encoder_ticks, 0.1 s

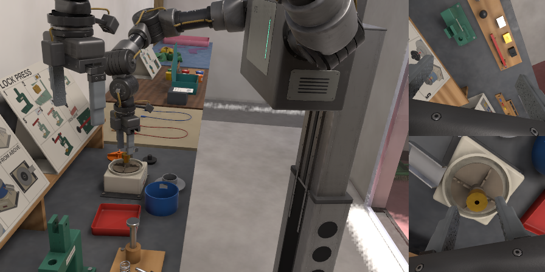R joints 79 25 -107 95 -69 -12 124, 491 -189 146, 0 0 -100, -57 82 0, 48. L joints 134 34 -137 100 -66 32 -173, 532 341 468, 0 0 -100, -64 77 0, 110. Torso joints 891. Base. Camera 410 965 685, -14 -91 -39, -99 13 7
2942,2332,828,3126,1266,1912,3460,48,3573,2436,489,3180,1300,2408,83,110,891,0,0,2048

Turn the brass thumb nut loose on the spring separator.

2922,2327,823,3103,1283,1901,3441,48,3573,2436,489,3180,1300,2408,83,110,891,0,0,2048
